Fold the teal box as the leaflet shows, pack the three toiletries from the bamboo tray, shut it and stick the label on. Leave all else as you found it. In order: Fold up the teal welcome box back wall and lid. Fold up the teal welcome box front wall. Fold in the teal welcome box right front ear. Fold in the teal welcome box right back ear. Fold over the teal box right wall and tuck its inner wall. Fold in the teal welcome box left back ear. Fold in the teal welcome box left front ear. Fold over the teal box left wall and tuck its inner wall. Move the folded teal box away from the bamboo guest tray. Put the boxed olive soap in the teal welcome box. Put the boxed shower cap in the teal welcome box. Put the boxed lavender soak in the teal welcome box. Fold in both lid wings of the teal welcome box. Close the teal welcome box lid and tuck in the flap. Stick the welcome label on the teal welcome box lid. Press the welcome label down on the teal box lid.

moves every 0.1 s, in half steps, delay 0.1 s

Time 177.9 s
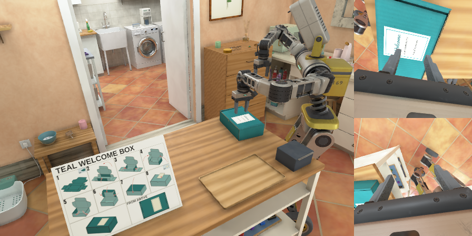C529 R636648642500600500590500543089e679586699 L585664557499600500404498472052e606605488

hold
hold
L523540510500498498500
L541576516500498496500e493524507
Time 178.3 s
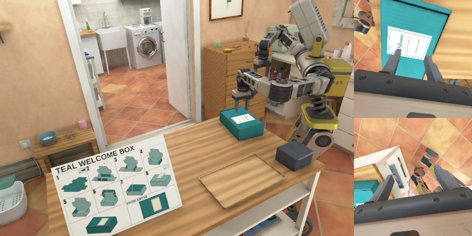C529 R636648642500600500590500543089e679586699 L585664557500600500404500472052e606605487

L533574511500498496500
L512548505
L502526502
hold
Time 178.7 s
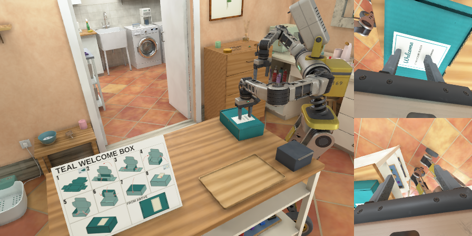C529 R636648642500600500590500543089e680586699 L591677559502600501404502471052e605609489

hold
hold
hold
L492494497
L484480495
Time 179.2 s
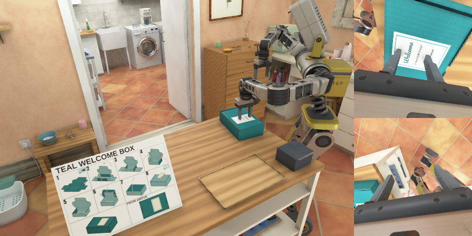C529 R636648642500600500590500543089e680586699 L591677559503600501404503471052e605610489

L473486491
L469506489
L477520492
L490522497
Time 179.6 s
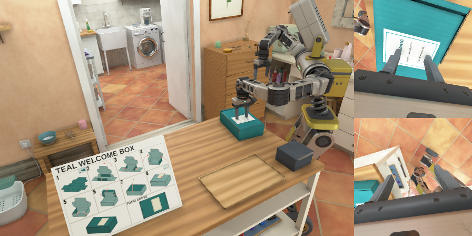C529 R636648642500600500590500543089e680586699 L585677557503600501404503471052e605610489

L500514502
hold
hold
L500512500
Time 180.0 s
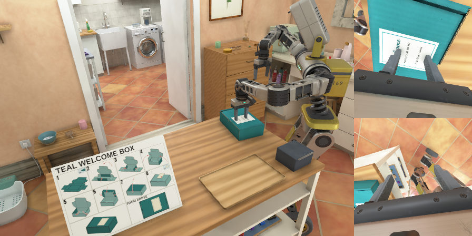C529 R636648642500600500590500543089e679586699 L585677557503600501404503471052e605610489

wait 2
L500470500
L498424500
L488386499e506446499
L482374494
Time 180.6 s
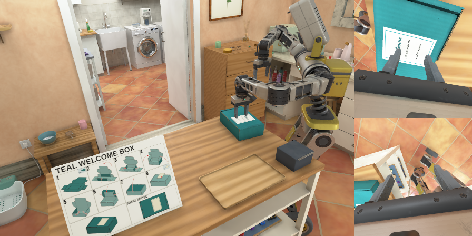C529 R636648642500600500590500543089e680586699 L584667557503600501404503471052e606604488

L476368494
L478378494
L486422495
hold
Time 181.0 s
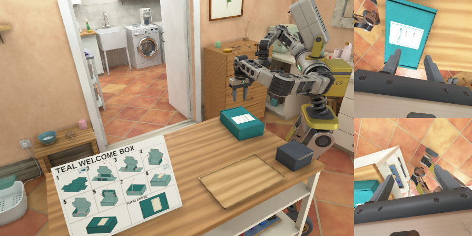C529 R636648642500600500590500543089e679586699 L580640556502600501404502471052e607595489

L498500500
hold
L502508500
L510550503500502496500
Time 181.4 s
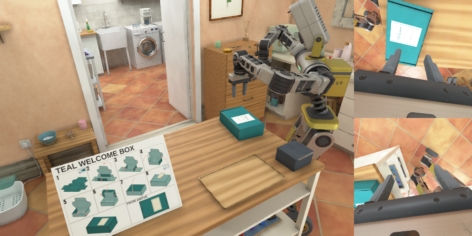C529 R636648642500600500590500543089e679586699 L580639556502600501404502471052e606596490

L516594505503502494500e497534492
L518616506503500494500e497544490
L520616506503500494500e494546497
L518608504e494546501
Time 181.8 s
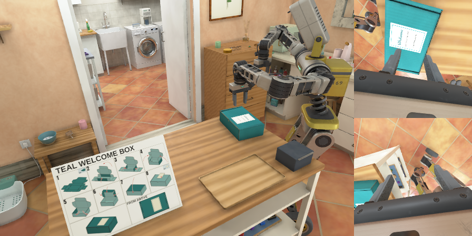C529 R636648642500600500590500543089e679586699 L583659557506600501404506472052e605604488

L510594503502500496500e496536502
L506568501
L502542500
L500518500
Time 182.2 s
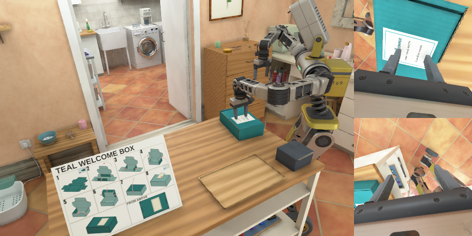C529 R636648642500600500590500543089e679586699 L585676557509600502405509472052e605610489

hold
L500510500
hold
hold
L500468500
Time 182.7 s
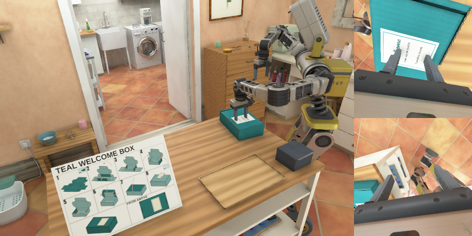C529 R636648642500600500590500543089e679586699 L585677557507600502404508472052e605610489

L496424500500500498500
L488386499500500502500
L482374494497500506500
L477370492497500508500e508440505
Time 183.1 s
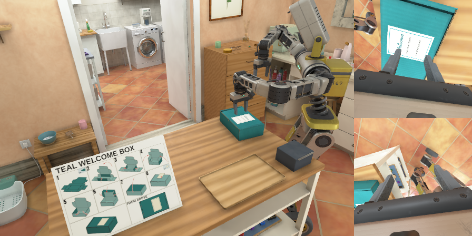C529 R636648642500600500590500543089e680586699 L583659557507600502404507472052e606603488

L476380494497500506500
L486424497498502504500
L494474499
L498498498500500500500
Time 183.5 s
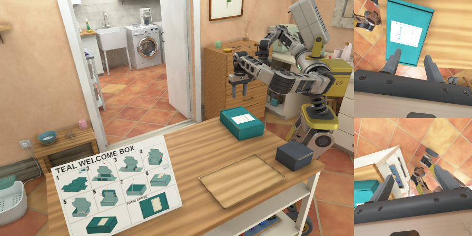C529 R636648642500600500590500543089e679586699 L580639556502600501404503472052e607595490

hold
hold
hold
hold
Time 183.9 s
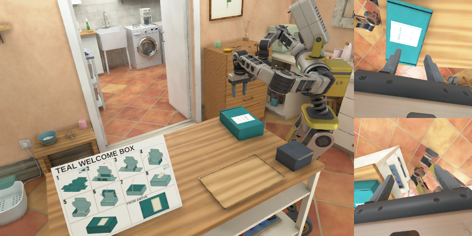C529 R636648642500600500590500543089e679586699 L579639555503600501404503472052e607595490

L500502500
hold
hold
hold
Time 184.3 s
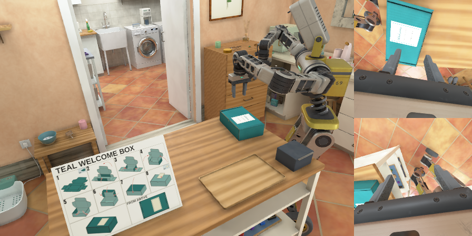C529 R636648642500600500590500543089e679586699 L579639555503600501404503472052e607595490

hold
hold
hold
hold
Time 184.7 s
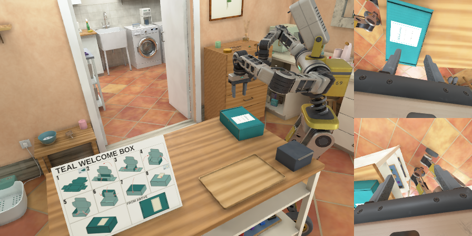C529 R636648642500600500590500543089e679586699 L579639555503600501404503472052e607595490

done
